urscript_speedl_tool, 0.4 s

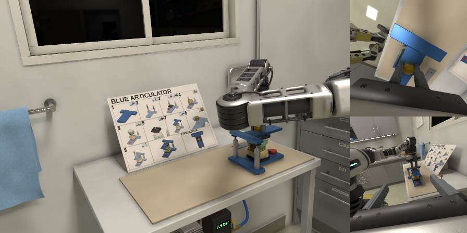R 633 205 1031, -91 15 -38, -39 -6 92, 110. L 272 330 927, 0 100 1, -68 -1 74, 27. Base. Camera 474, -2 28 96, 100 8 0

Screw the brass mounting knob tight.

speedl(in_tool([0.000, 0.000, 0.000, 0.00, 0.00, 0.00]), a=5) # right
rq_move(0) # right
speedl(in_tool([0.000, 0.000, 0.000, 0.00, 0.00, 0.52]), a=5) # left
rq_move(255) # left
set_base([0.000, 0.000, 0.000])
